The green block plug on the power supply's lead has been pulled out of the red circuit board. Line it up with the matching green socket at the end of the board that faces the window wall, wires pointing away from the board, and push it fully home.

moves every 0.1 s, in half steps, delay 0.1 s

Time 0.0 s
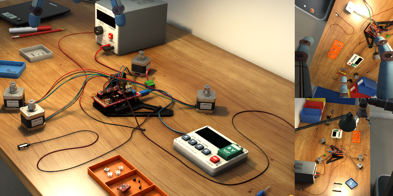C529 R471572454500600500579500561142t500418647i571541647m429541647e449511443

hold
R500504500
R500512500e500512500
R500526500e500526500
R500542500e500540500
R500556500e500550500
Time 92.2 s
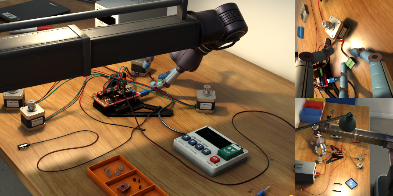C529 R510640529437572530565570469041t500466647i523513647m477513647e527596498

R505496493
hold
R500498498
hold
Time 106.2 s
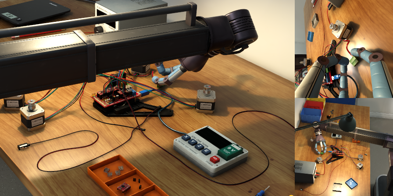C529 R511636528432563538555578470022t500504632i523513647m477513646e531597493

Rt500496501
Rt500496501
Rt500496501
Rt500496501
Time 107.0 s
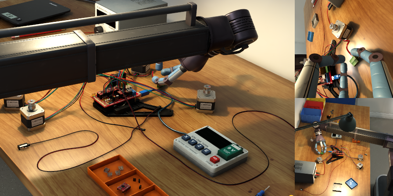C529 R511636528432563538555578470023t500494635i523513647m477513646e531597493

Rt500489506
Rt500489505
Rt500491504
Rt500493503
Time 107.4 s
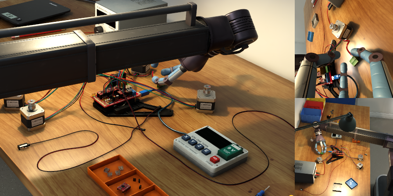C529 R511636528432563538555578470032t500481643i523513647m477513646e531597493

Rt500496502
Rt500503501
Rt500505500
Rt500508498
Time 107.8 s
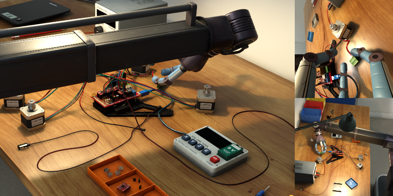C529 R511636528432563538555578470035t500476646i523513647m477513646e531597493

Rt500509497
Rt500509497
Rt500508498
Rt500507498
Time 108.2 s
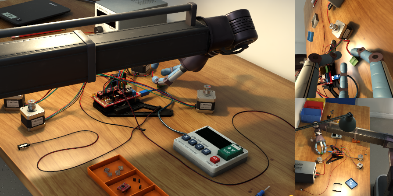C529 R511636528432563538555578470028t500486643i523513647m477513646e531597493

Rt500507498
Rt500507497
Rt500507497
Rt500507497
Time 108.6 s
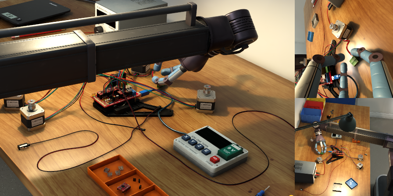C529 R511636528432563538555578470023t500495640i523513647m477513646e531597493

Rt500507497
Rt500507497
Rt500507497
Rt500507496
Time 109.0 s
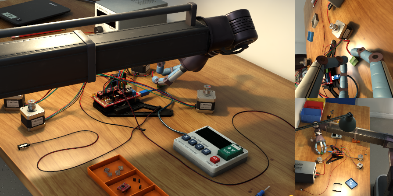C529 R511636528432563538555578470022t500504637i523513647m477513646e531597493

Rt500507495
Rt500507494
Rt500502498
hold
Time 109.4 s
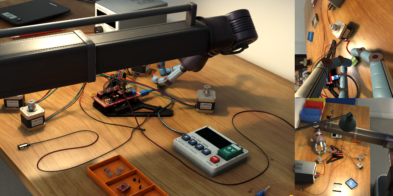C529 R511636528432563538555578470028t500513631i523513647m477513646e531597493

Rt500498500
Rt500499500
Rt500500499
Rt500501499
hold
Rt500501498
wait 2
Rt500501498
hold
Rt500502498
Rt500502497
Rt500501498i497498500m503498500
Rt500499499
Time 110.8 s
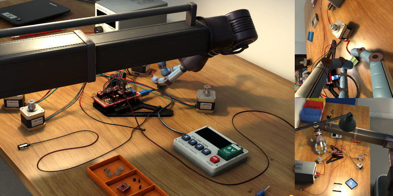C529 R511636528432563538555578470029t500515626i523513647m477513646e531597493

hold
Rt500499500
Rt500500499
hold
Rt500501498
hold
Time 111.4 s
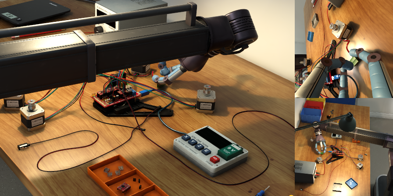C529 R511636528432563538555578470025t500515622i520511646m480511646e531597493

Rt500501498
Rt500501498
Rt500501498
Rt500501498
hold
Rt500500501
Rt500500501
Rt500500501
R500504500t500500501
R500514500t500500502e500514500
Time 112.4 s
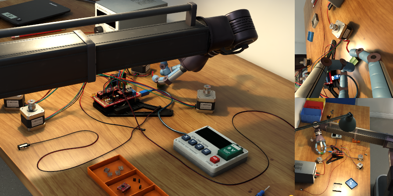C529 R511636528432563538555578470026t500517621i520511646m480511646e531597493

R500522500t500499503e500522500
R500524500t500499503e500524500
Rt500499503
hold
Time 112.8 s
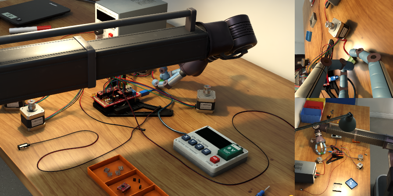C529 R511639528432563538555578470025t500516624i520511646m480511646e531600493

Rt500500498
Rt500500499
Rt500500499
Rt500501498
Rt500501498
R500502500
R500504500t500499499
R500506500t500498500
R500506500t500499500
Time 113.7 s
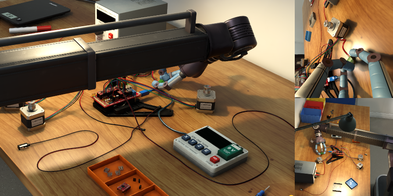C529 R511640528432563538555578470025t500516622i520511646m480511646e531601493

R500506500t500500499
R500506500
Rt500501498
hold
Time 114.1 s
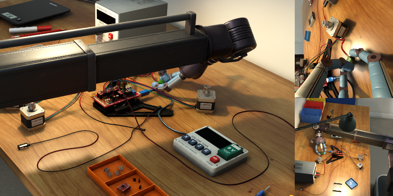C529 R511641528432563538555578470025t500515621i520511646m480510646e531602493

Rt500501498
Rt500500499
hold
Rt500500501
hold
Rt500500501
Rt500500502
hold
Rt500500502
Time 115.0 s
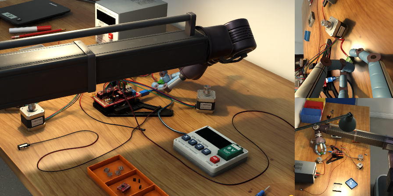C529 R511641528432563538555578470025t500516620i520511646m480510646e531603493

R500496500t500500503
R500490500t500499503e500490500
R500482500e500482500
R500482498t500500499e500482500
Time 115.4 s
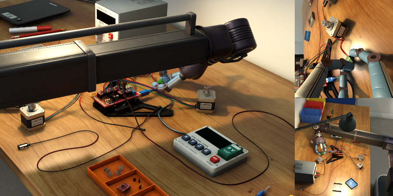C529 R512640528432563538555578470025t500516624i520511646m480510646e531601493

Rt500500499
hold
R500500500t500500499
hold
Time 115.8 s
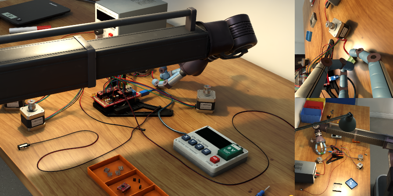C529 R511639528432563538555578470025t500516624i520511646m480511646e531600493

Rt500499499
hold
Rt500495504
Rt500496502
Rt500496501
Rt500496501
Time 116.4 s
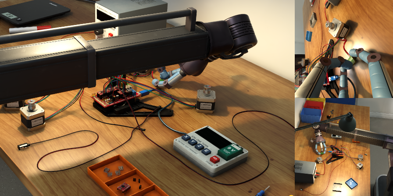C529 R511639528432563538555578470022t500512625i520511646m480511646e531600493

Rt500496501
Rt500496501
Rt500496501
Rt500496501
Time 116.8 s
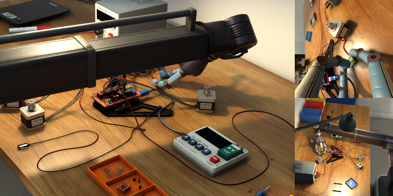C529 R511639528432563538555578470019t500507625i520511646m480511646e531600493

Rt500495502
Rt500495503
Rt500494503
Rt500495502
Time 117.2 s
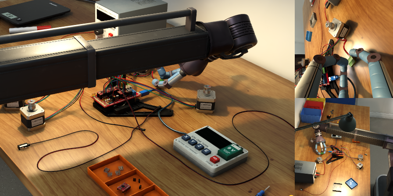C529 R511639528432563538555578470015t500501628i520511646m480511646e531600493

Rt500496501
Rt500496501
Rt500495502
Rt500490507
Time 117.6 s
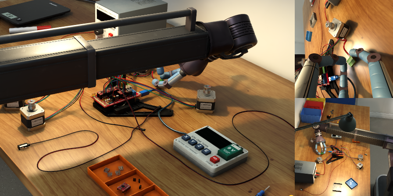C529 R511639528432563538555578470017t500496630i520511646m480511646e531600493

Rt500489507
Rt500489507
Rt500489506
Rt500490505
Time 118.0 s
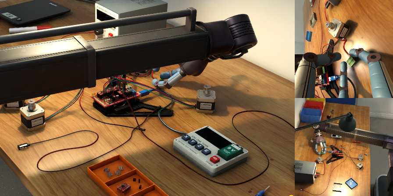C529 R511639528432563538555578470027t500482639i520511646m480511646e531600493

Rt500491504
Rt500493503
Rt500494503
Rt500495503
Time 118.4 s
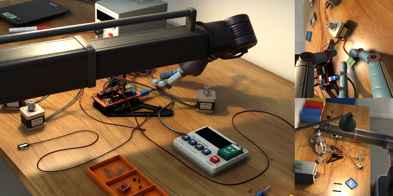C529 R511639528432563538555578470033t500472644i520511646m480511646e531600493

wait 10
Rt500503501
Rt500505501
Rt500511496
Rt500513495
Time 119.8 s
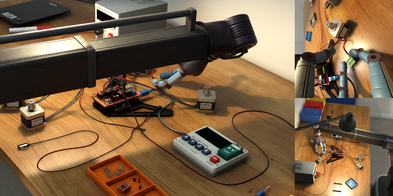C529 R511639528432563538555578470034t500471647i520511646m480511646e531600493

Rt500512495
Rt500511495
Rt500510495
Rt500509496
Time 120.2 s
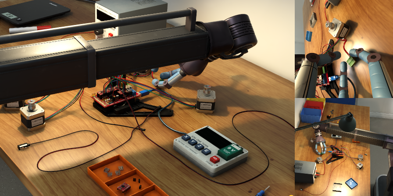C529 R511639528432563538555578470024t500486641i520511646m480511646e531600493

Rt500508496
Rt500507497
Rt500507497
Rt500507497
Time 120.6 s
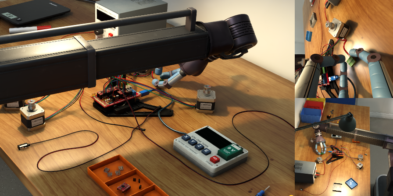C529 R511639528432563538555578470017t500496636i520511646m480511646e531600493

Rt500506497
Rt500507496
Rt500506496
Rt500506496
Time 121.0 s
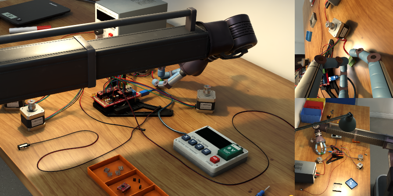C529 R511639528432563538555578470017t500504632i520511646m480511646e531600493

Rt500508492
Rt500508493
R500500498t500508493
Rt500507493
